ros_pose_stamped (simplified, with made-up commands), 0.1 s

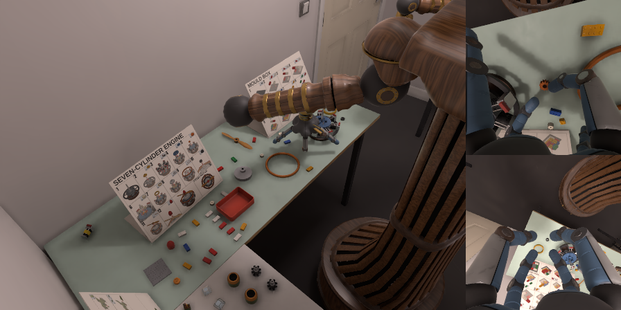R 435 -301 1116, 0 0 -100, 10 100 0, 43, tips 0 -32 179, 32 0 179, 0 31 179, -32 0 179. L 488 132 836, 3 -10 -99, -75 66 -8, 32, tips 0 26 163, 144 0 159, 0 -26 163, -146 0 158. Base. Camera -408 981 1965, 64 -32 -70, -52 -85 -9
right_pose: {position: {x: 0.4350, y: -0.3009, z: 1.1162}, orientation: {x: 0.049, y: 0.999, z: -0.001, w: 0.000}}
right_gripper: {position: 0.0432}
right_thumb: {thumb_x: 0.0000, thumb_y: -0.0316, thumb_z: 0.1785}
right_index: {index_x: 0.0317, index_y: 0.0000, index_z: 0.1788}
right_middle: {middle_x: 0.0000, middle_y: 0.0312, middle_z: 0.1787}
right_ring: {ring_x: -0.0317, ring_y: 0.0000, ring_z: 0.1787}
left_pose: {position: {x: 0.4878, y: 0.1320, z: 0.8361}, orientation: {x: 0.412, y: -0.910, z: 0.050, w: 0.007}}
left_gripper: {position: 0.0320}
left_thumb: {thumb_x: 0.0000, thumb_y: 0.0258, thumb_z: 0.1633}
left_index: {index_x: 0.1440, index_y: 0.0001, index_z: 0.1595}
left_middle: {middle_x: 0.0002, middle_y: -0.0258, middle_z: 0.1630}
left_ring: {ring_x: -0.1458, ring_y: 0.0003, ring_z: 0.1576}
base: {forward: 0.0000, left: 0.0000, turn_left: 0.000}

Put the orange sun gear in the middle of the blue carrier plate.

right_pose: {position: {x: 0.4349, y: -0.3008, z: 1.1162}, orientation: {x: 0.049, y: 0.999, z: -0.001, w: 0.001}}
right_gripper: {position: 0.0431}
right_thumb: {thumb_x: 0.0000, thumb_y: -0.0323, thumb_z: 0.1788}
right_index: {index_x: 0.0321, index_y: 0.0000, index_z: 0.1789}
right_middle: {middle_x: 0.0000, middle_y: 0.0315, middle_z: 0.1789}
right_ring: {ring_x: -0.0321, ring_y: 0.0000, ring_z: 0.1789}
left_pose: {position: {x: 0.4888, y: 0.1325, z: 0.8195}, orientation: {x: 0.416, y: -0.908, z: 0.051, w: 0.003}}
left_gripper: {position: 0.0328}
left_thumb: {thumb_x: 0.0000, thumb_y: 0.0257, thumb_z: 0.1633}
left_index: {index_x: 0.1462, index_y: 0.0002, index_z: 0.1574}
left_middle: {middle_x: 0.0002, middle_y: -0.0263, middle_z: 0.1630}
left_ring: {ring_x: -0.1464, ring_y: 0.0003, ring_z: 0.1576}
base: {forward: 0.0001, left: 0.0000, turn_left: 0.000}
